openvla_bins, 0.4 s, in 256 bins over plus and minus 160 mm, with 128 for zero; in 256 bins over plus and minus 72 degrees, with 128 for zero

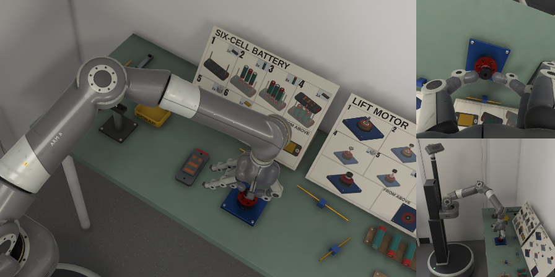R 117 150 1276, -10 57 81, -94 -32 12, 27, tips 0 -26 158, 30 119 162, 0 24 161, -30 119 162. Camera 1984, 10 -57 -81

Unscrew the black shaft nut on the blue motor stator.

128 128 128 128 128 128 8 128 132 128 128 128 128 128 123 128 128 128 128
